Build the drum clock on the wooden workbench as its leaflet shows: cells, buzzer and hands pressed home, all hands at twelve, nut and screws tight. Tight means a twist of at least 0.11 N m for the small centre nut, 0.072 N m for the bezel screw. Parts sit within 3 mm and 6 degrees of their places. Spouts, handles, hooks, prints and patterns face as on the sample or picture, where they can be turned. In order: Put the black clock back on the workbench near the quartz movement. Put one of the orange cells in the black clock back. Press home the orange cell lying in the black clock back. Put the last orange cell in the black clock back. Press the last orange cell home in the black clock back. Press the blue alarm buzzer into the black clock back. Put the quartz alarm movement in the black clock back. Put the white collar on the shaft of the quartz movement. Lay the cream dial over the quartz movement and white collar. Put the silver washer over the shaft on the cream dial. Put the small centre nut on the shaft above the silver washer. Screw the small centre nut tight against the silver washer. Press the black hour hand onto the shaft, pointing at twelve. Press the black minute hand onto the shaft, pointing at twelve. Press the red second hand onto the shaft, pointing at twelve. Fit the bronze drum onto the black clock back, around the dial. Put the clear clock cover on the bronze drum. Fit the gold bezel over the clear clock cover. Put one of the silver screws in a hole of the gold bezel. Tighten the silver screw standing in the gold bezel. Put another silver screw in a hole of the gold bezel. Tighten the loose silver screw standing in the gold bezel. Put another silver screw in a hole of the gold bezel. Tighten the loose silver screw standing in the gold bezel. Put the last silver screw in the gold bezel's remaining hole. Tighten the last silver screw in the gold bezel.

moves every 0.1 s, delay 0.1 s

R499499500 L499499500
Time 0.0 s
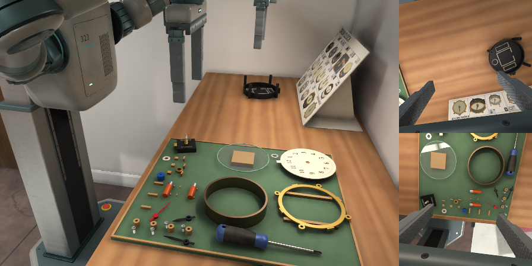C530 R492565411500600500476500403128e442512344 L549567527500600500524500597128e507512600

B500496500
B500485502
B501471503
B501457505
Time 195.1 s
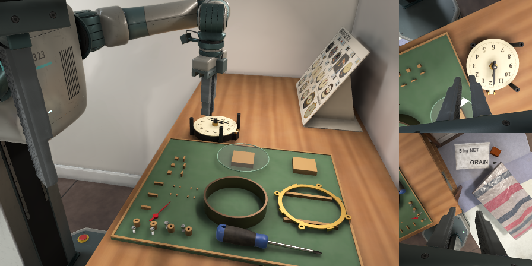C530 R459546301500600501427501432040e387517279 L503603460496600502540500591017e506542546

L473499431499467499500e522489428
L473500431499467499500
L473499431499466499500
L473499431499466499500
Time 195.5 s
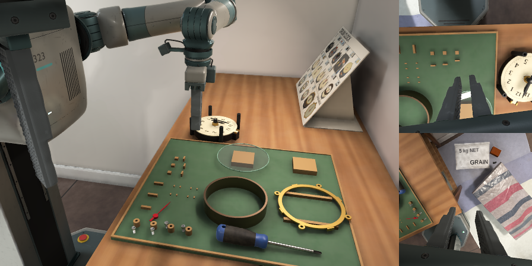C530 R459546301500600501427501432040e387518279 L494603437497600501504499600017e514538523

L473499431499466499500
L473499431500467499500
L473499432500467499500e495489422
L473500431500467499500e491490424
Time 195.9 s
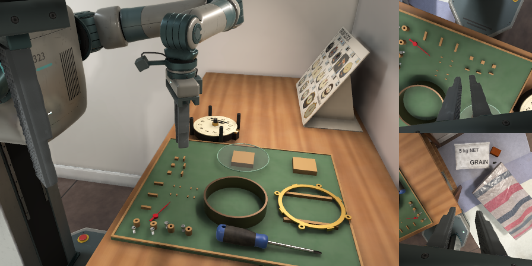C530 R459546301500600501427501432040e387517279 L486603414498600500467499594017e516535497

L474500432499467499500e487491428
L475507434499467499500
L476516438499468499500
L481528451500470499500
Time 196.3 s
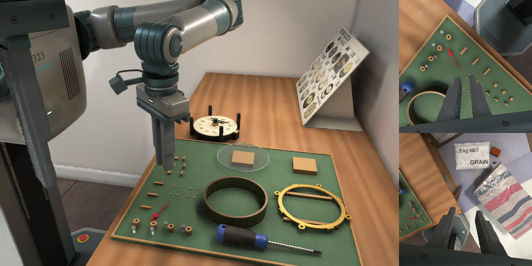C530 R459546301500600501427501432040e387517279 L478604392499600500435499576017e512532473

L486537466500474499500
L492536482499481500500
L496529492
L498517498
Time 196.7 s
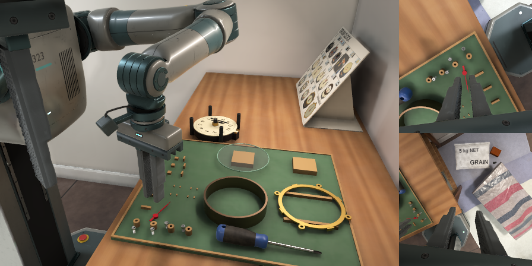C530 R459546301500600501427501432040e387517279 L473615380499600501417499555017e508537458

hold
hold
hold
hold
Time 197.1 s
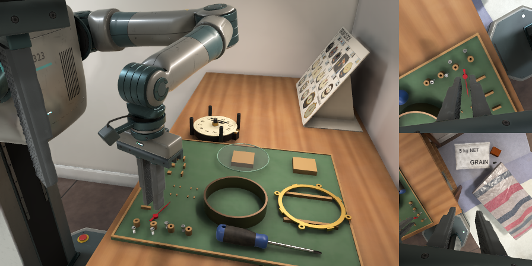C530 R459546301500600501427501432040e387517279 L473618380499600500415499553017e508540457

hold
hold
hold
L500499502
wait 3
L500503501500500499500
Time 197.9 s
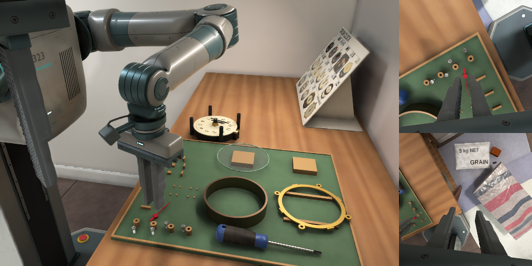C530 R459546301500600501427501432040e387517279 L473618380499600500415499553017e508540457

L500508501
L499513501
L499515501
L499515501
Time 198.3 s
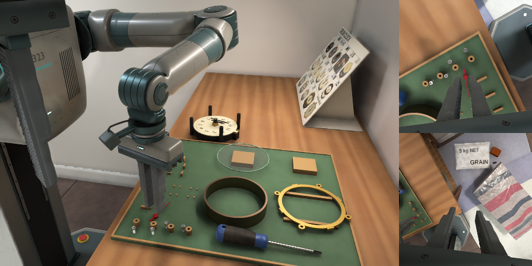C530 R459546301500600501427501432040e387517279 L474621380500600500415500553017e508541457

L499514501
L500511501
L499509501
L499506501
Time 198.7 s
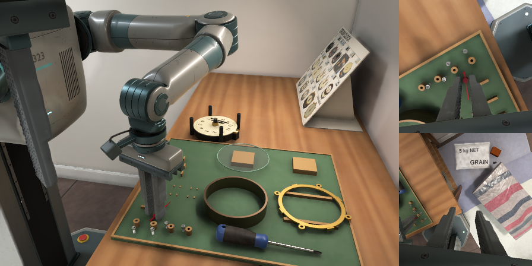C530 R459546301500600501427501432040e387517279 L474626380500600500415500553017e509544457

hold
hold
hold
hold
L500499501500500500483
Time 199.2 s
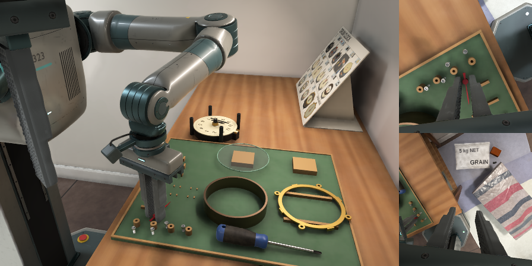C530 R459546301500600501427501432040e387517279 L474627380500600500415500553017e509545456

hold
hold
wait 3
L499496501
L499490501
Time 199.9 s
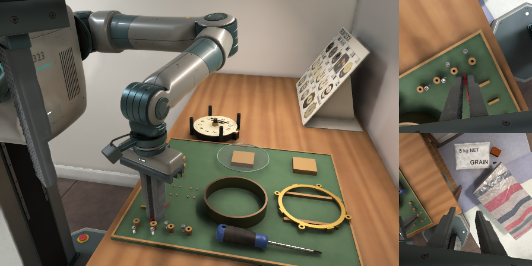C530 R459546301500600501427501432040e387517279 L474627380500600500415500553011e509546456

L499478501500501499500
L499462502500504500500
L501450508500509500500
L505444517500516500500
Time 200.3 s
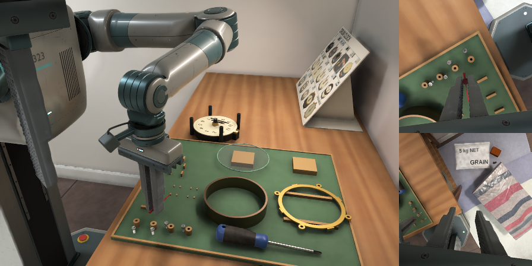C530 R459546301500600501427501432040e387517279 L474619380500600500417500555011e508542457

L511451532500523500500
L517463548500527500500
L522477561501529500500
L525489568501530500500e515497567
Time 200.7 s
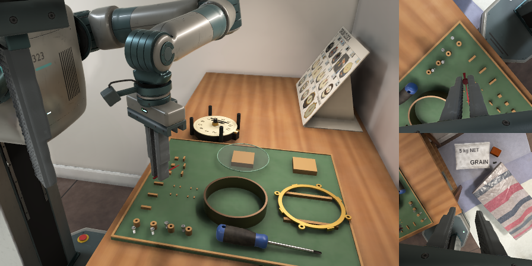C530 R459546301500600501427501432040e387517279 L478605391500600499433501574011e511533466

L526495570501530500500
L526498571501530500500
L526499571501530500500
L526500571501530500500
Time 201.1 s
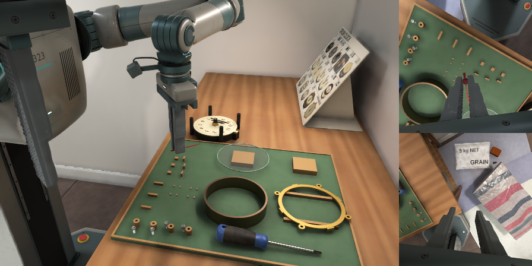C530 R459546301500600501427501432040e387517279 L486603413501600499462501592011e515533490

L526500571501530500500
L526500571501530500500e491508576
L526499571501530500500
L526499571501530500500
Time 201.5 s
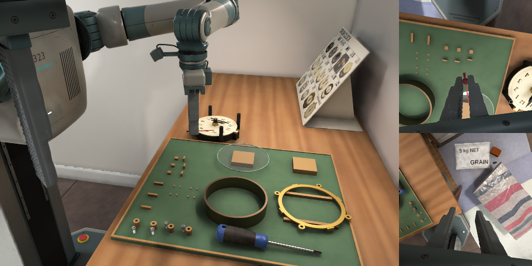C530 R459546301500600501427501432040e387517279 L495603436500600499495501600011e515536516

L526499571501530500500
L526500571501530500500
L526502570501529500500e470510569
L525505568501529499500
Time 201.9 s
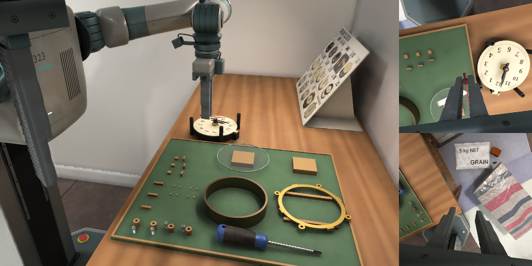C530 R459546301500600501427501432040e387518279 L504603459500600500528500596011e508540541

L521511558500525499500
L515518544500520499500
L509520528501513500500
L505516514
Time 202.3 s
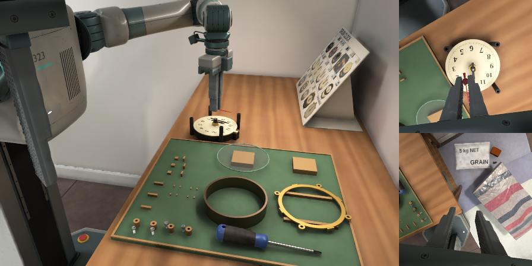C530 R459546301500600501427501432040e387518279 L510607477500600499553501585011e498544560

L502510505
L500505502
L499502501
L499501501
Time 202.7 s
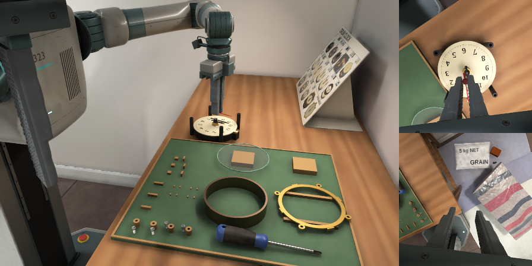C530 R459546301500600501427501432040e387517279 L512611479500600501556499583011e496547562

hold
hold
hold
L497504504499500500500
L496508507
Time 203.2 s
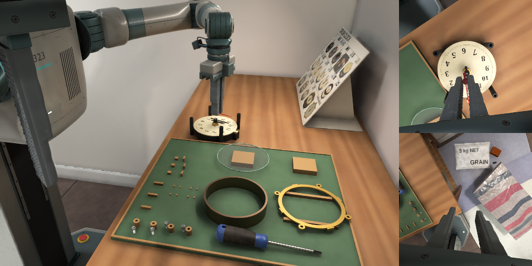C530 R459546301500600501427501432040e387517279 L512611479500600501556500583011e496547562

L496511508
L497512506
L499510503
L499507501
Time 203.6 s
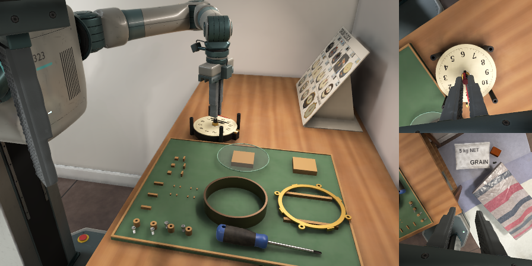C530 R459546301500600501427501432040e387517279 L511614481500600500556500583011e495549564

L499504500
hold
hold
hold
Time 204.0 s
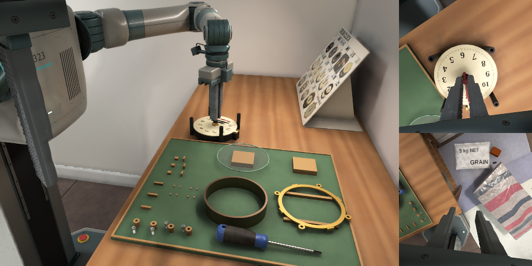C530 R459546301500600501427501432040e387517279 L511616481500600500556500583011e495550564

L500502501
L500504501
L500507501
L499509501
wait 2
